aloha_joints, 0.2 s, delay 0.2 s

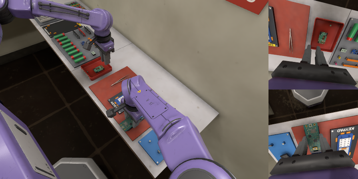R joints 129 24 50 110 101 72 -129, 439 -77 809, -1 0 -100, 9 100 0, 41. L joints 128 38 49 90 -33 -91 60, 548 224 864, 0 0 -100, 9 100 0, 18. Torso joints 591. Base. Camera 215 -264 1406, 46 39 -80, 71 -70 6
[2.228, 0.662, 0.854, 1.577, -0.583, -1.584, 1.045, 0.19, 2.258, 0.410, 0.879, 1.926, 1.755, 1.260, -2.255, 0.44, 0.591, 0.000, 0.000, 0.000]

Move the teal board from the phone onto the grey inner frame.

[2.228, 0.661, 0.855, 1.575, -0.582, -1.585, 1.044, 0.19, 2.256, 0.409, 0.879, 1.923, 1.755, 1.259, -2.256, 0.60, 0.591, 0.000, 0.000, 0.000]
